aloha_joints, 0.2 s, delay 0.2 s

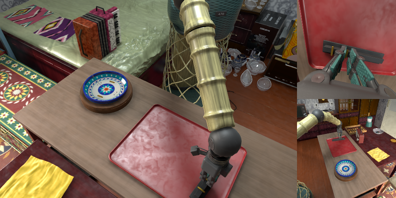R joints 110 9 13 56 -18 -56 -33, 985 -264 58, 1 1 -100, -62 78 0, 14. Torso joints 610. Camera 1304 -523 829, -68 9 -73, 12 99 1
[1.928, 0.164, 0.221, 0.972, -0.306, -0.979, -0.577, 0.13, 0.610]

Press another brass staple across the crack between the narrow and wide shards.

[1.920, 0.162, 0.220, 0.970, -0.306, -0.972, -0.577, 0.13, 0.611]
